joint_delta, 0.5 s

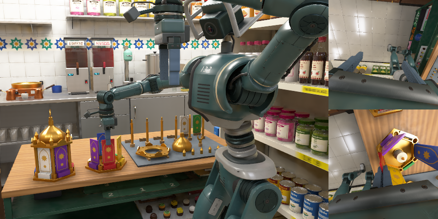R joints 71 58 -81 97 79 -85 27, 465 -311 138, -1 -1 -100, 20 -98 0, 3. L joints 9 125 19 109 133 -102 27, 305 359 484, 0 0 -100, 0 -100 0, 110. Torso joints 439. Base. Camera 429 1016 538, -17 -97 -19, -99 17 -1

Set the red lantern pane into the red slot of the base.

R497499499498497504500517 B500500500
